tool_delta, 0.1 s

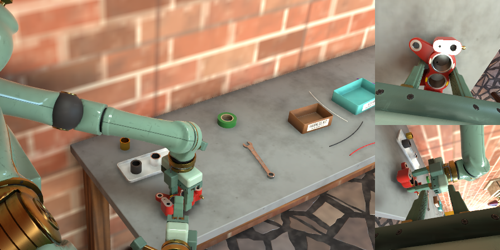R 32 948 953, 3 -1 100, 0 -100 -1, 42. L 40 1041 1082, 2 100 1, 63 0 -77, 48. Camera 1071, 3 59 80, 100 -6 0

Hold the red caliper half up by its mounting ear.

R500500500 L504500465501500489460
